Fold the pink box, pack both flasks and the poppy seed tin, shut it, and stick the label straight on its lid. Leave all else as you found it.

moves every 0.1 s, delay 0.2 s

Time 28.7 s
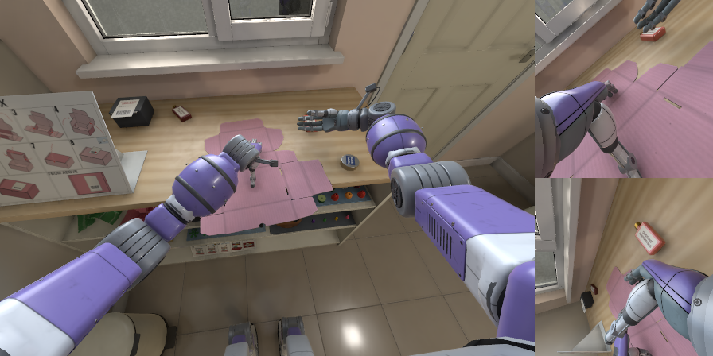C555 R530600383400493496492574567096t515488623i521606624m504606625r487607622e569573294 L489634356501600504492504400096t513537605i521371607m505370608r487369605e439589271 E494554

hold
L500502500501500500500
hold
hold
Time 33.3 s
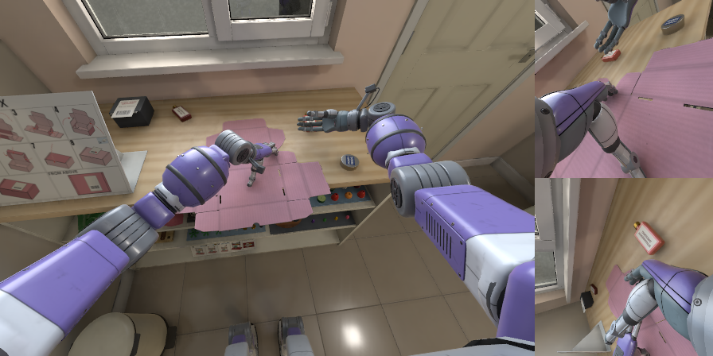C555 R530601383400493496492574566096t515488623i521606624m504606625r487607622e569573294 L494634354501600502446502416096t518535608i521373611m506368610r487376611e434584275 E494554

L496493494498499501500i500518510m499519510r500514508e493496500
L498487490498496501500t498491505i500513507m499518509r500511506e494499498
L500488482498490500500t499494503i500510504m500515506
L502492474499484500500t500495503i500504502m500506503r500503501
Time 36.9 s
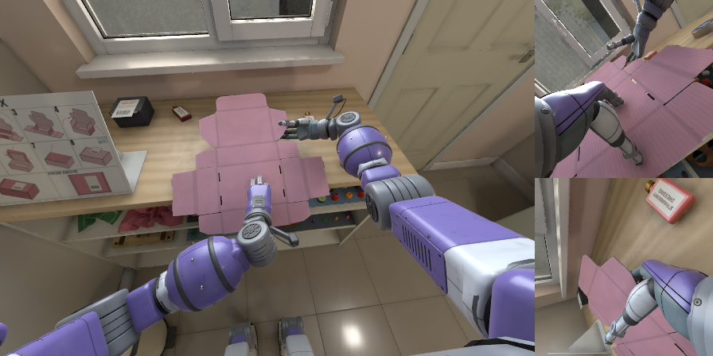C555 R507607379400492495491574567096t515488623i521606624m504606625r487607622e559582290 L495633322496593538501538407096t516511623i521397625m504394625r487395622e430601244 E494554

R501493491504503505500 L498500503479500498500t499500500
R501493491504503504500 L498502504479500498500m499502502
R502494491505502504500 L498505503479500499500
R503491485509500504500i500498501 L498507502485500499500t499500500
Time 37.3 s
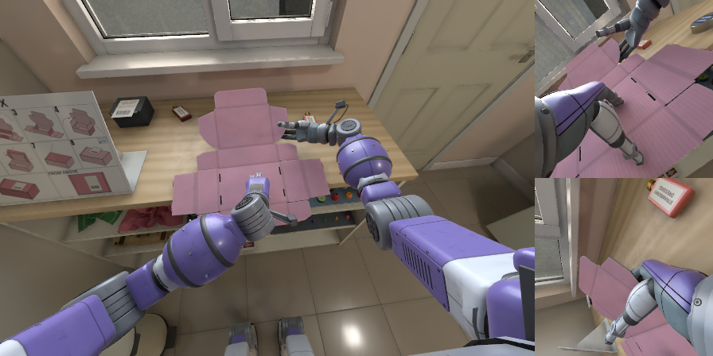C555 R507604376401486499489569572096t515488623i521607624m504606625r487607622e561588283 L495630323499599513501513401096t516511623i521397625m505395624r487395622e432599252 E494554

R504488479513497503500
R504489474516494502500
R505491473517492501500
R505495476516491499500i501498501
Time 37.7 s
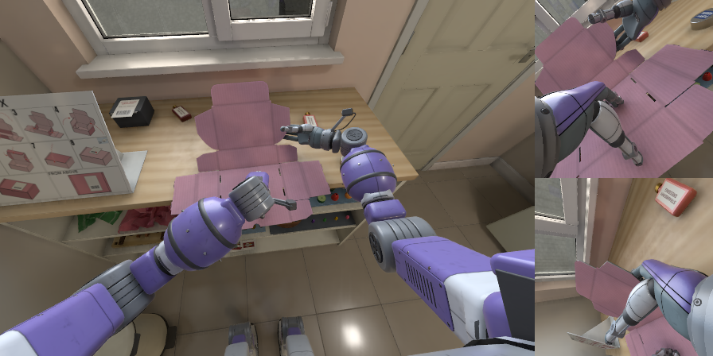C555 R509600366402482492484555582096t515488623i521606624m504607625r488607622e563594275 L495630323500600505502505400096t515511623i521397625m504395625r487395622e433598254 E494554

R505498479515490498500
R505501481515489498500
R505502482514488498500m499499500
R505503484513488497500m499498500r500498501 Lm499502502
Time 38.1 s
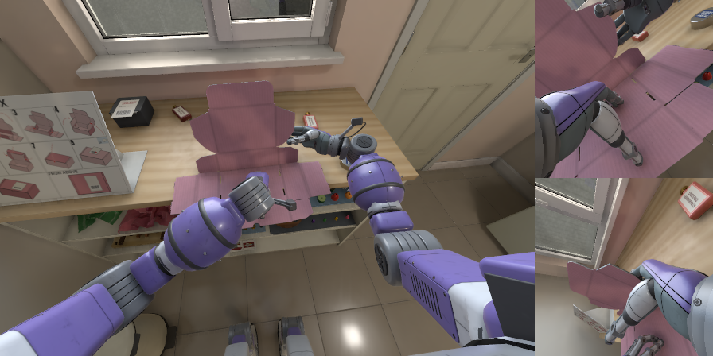C555 R511599356404488475472534590096t515488623i521605624m504607625r488608621e565595271 L495630323501600504502504400096t515512623i521397625m504395625r487395622e433598254 E494554

R504505484514487496500 Lt500499500
R504507485513487495500i500501500r499497501
R505507486512487495500 L498509499495500501500
R505508486512487496500
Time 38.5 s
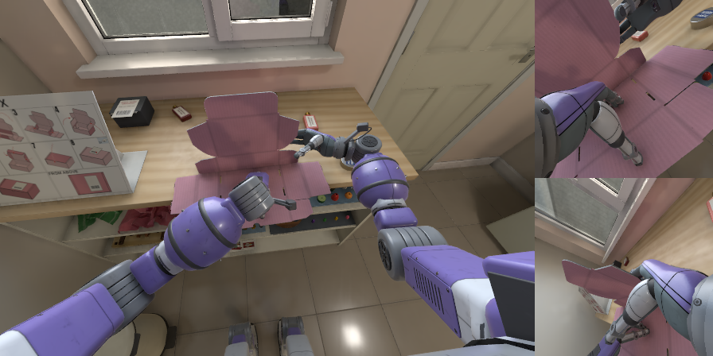C555 R513600349409498459459519589096t515488623i522604625m504606625r489608621e566594273 L495630323501600504502504400096t515511623i521397625m504395625r487395622e433598254 E494554

R506509486512487496500m500499501 Lm499502502
R507510486512487495500r498497500
R507511486511487495500
R507513485509487494500
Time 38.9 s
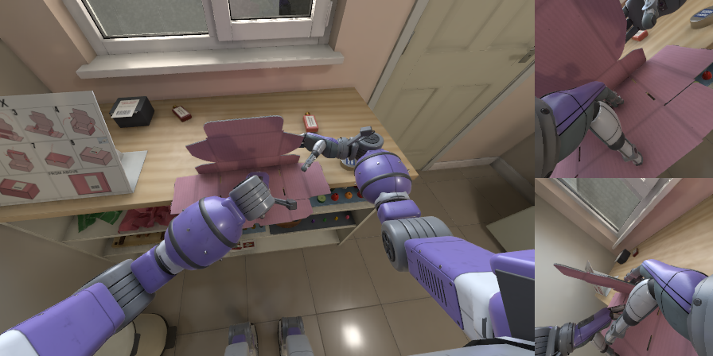C554 R517605341420515441441503581096t515488623i522605624m504606626r489607621e568591277 L495630323500600504501504400096t515511623i521397625m504395626r487395622e434598255 E494554

R506514485507489493500m500501500r498497501
R503507494503496497500
R498497506497503502500r497497501
R494489517490511505500 Lm499502501
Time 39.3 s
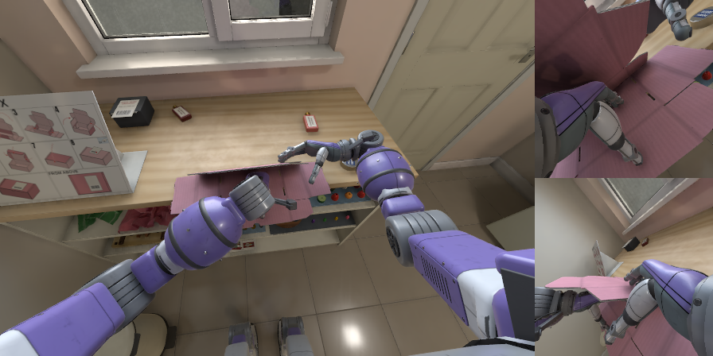C554 R519609335430526433431499572096t515488623i522605624m504606626r488606621e570589278 L495630323500600504501504400096t515511623i521397625m504395626r487395622e434598255 E494554

R490484524484518506500r498499501
R489485526480521507500
R490488526479521507500
R492492528479519505500r501500500
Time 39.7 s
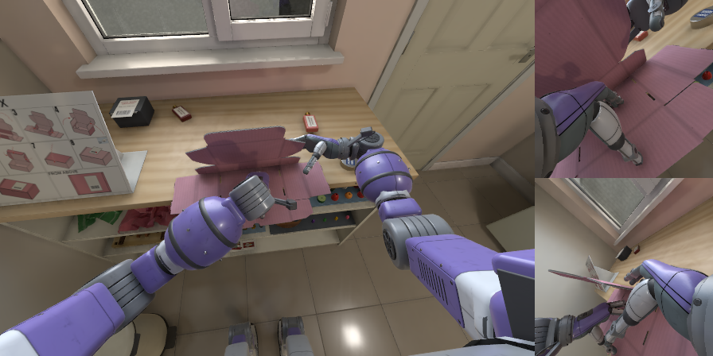C555 R515603344415508447448510585096t515488623i522605624m504606626r485606622e567592276 L495630323500600504501504400096t515511623i521397625m504395625r487395622e434598255 E494554

R493496532480517503500e497500501
R495502537482512500500r502500500
R497507538486507498500
R498506524492503498500r501501500
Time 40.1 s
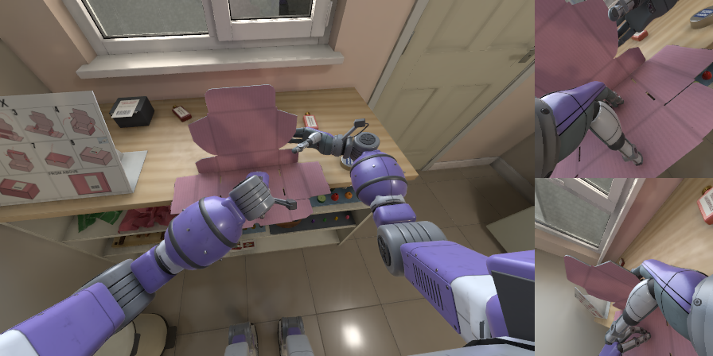C554 R512601358405492469468534588096t515488623i522605624m504606626r487606622e565591277 L495630323500600504501504400096t515511623i521397625m504395625r487395622e434598255 E494554

R499503509
R500501501500500499500
Lt500499500
R503501502501499498500 L498510498t500499499
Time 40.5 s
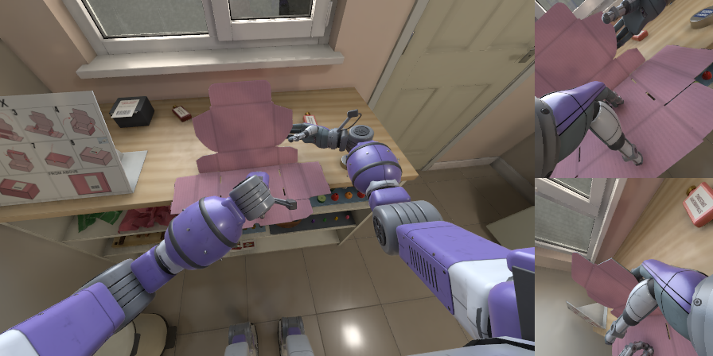C554 R512602364405492471471541586096t515488623i522606624m504606626r487607622e564588283 L495630323500600504501504400096t515511623i521397625m504395625r487395622e434598255 E494554

R517501505504496490500i499500500 L498510495t500506498i500493497m499496499r500494497
R532499509508491480500 L498510493t500510495i500489494m499491496r500490495
R538498510510489476500 L499510492t499515491i500483490m498487492r500488493
R538499509511488476500 L499507492496500500500t500516486i500480486m498480485r500487491
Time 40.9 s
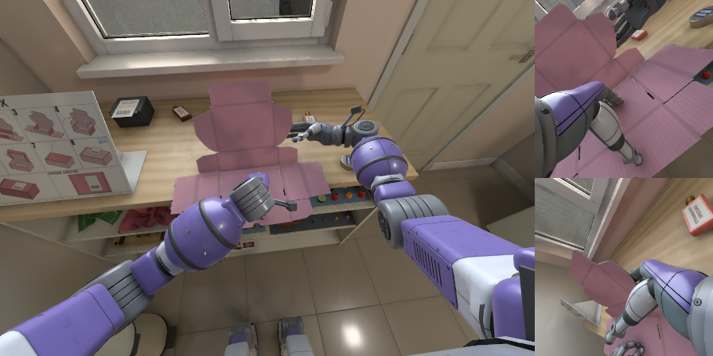C555 R518603366407508465471540587096t515488623i521606624m504606626r487607622e568582287 L495630322500600503501503400096t515516621i521393624m504389623r487389619e433599254 E494554

R528501503511486480500 L499494494t497515487i501479480m499479482r500486490e498498503
R518500498511483484500 L498480496498502500500t500511491m500486487e496495508
R513501495510482487500 L490480498498511500500t506509493i500494495m501497497r500492493e482491507
R512501494510481488500 L481488500498520500500i500501502m501503503r500496496e466487504
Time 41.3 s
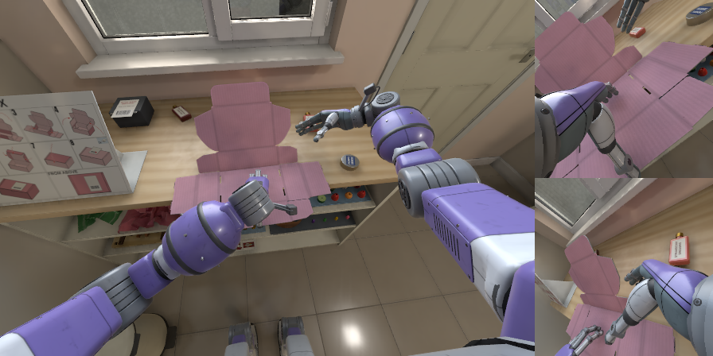C555 R532604366422540451464534587096t515488623i521606624m504606626r487607622e572569296 L494628318500600501500501400096t511534608i521369604m503366604r487373608e432598254 E494554

R511501495511481488500 L473496504498527501500m501504504
R511501497511482488500 L471501507498529501500i500502502
R512499498511482487500 L471503510499531500500
R512499498510481487500 L471504512499531500500
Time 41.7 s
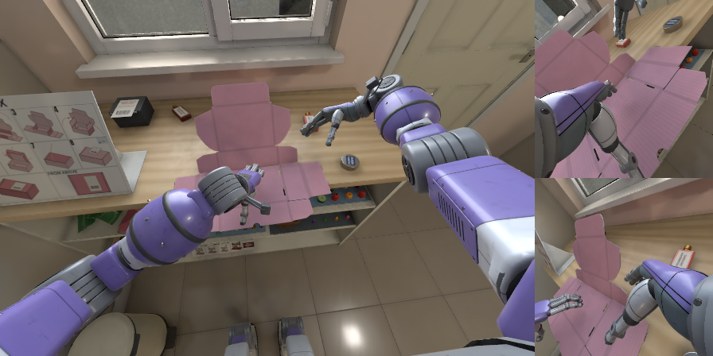C555 R538604364446561442446529579096t515488623i521606624m504606626r487607622e570559302 L484625320498600499465498406096t515536606i521370606m504370608r487369604e416591255 E494554

R512499498510482488500 L472504514498530500500
R511498499510482488500 L474504516498530500500
R511497500511482488500 L475503519499530500500
R510495501511482488500 L477503521499530500500
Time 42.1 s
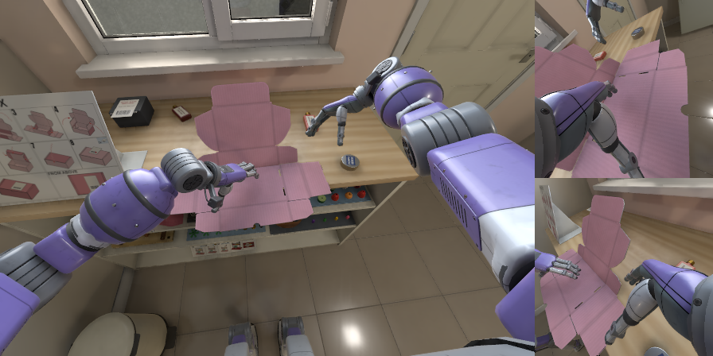C555 R544604363472576441433528569096t515488623i521606624m504606626r487607622e568554305 L474626324497600498431496428096t515536606i521370607m504370608r487369604e405582257 E494554

R510496501510482488500 L479503523499530500500
R509495502510482488500 L483504522499529500500
R508495502510482488500 L489510516499522500500
R508495501510482488500 L494515509500513500500
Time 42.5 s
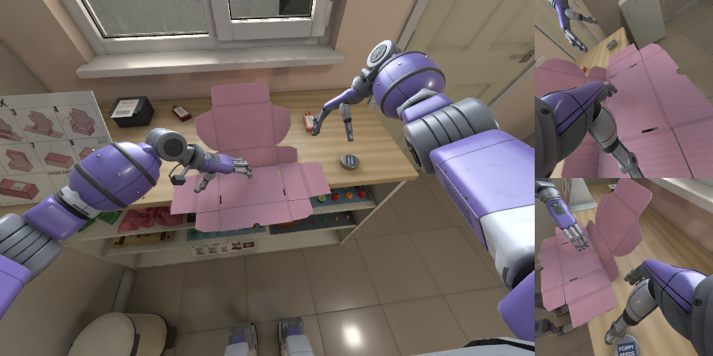C555 R550602365505588453421532551096t515488623i521606624m504606626r487607622e569553305 L463627335495600498405495470096t515536606i521370607m504370608r487369604e405573268 E494554

R507493501510481488500 L497518504500506501500
R506492502510482488500 L499518501
R505492503511482488500 L500518500
R505493502510483489500 L500521498
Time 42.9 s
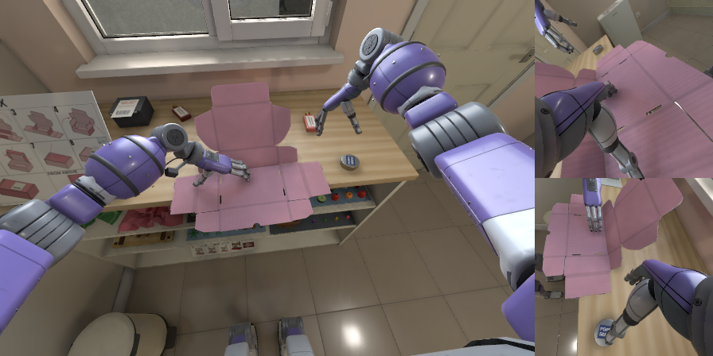C555 R554600366532590472415541534096t515488623i521606624m504606626r487607622e572554303 L461633338496600499402496482096t515536606i521370607m505369606r487369604e410574271 E494554

R503496502506489493500 L500520497m498502504
Lm498503506
Li500502502
Lt501499501m498506507
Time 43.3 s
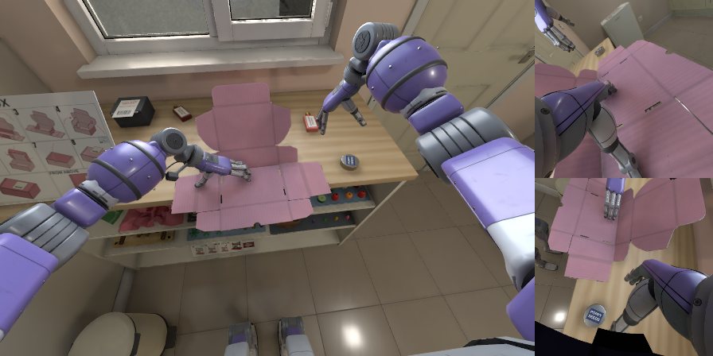C554 R556598368545588487415547525096t515488623i521606624m504606626r487607622e575555303 L462635339500600501402500481096t514537605i521369606m505365604r487369604e410575271 E494554

Li499502502m498507508
Li499502502m498508508
R501500503 L500517497497500506500t501499502i499502502m498509509
Lm498510509
R500500503 L500517497i500502502m498511509
